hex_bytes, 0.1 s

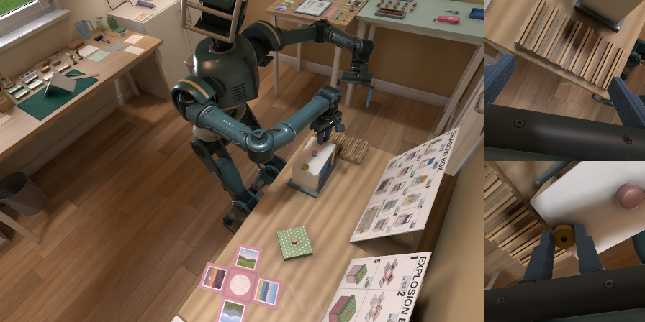R 217 868 792, 0 100 0, -83 0 -55, 25. L 352 831 948, -18 82 -54, -94 1 33, 110. Base. Camera 1011, -9 77 63, 99 12 0

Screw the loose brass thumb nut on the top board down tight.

7FE7FE804800801A9AD4B800800800800800800006800800800
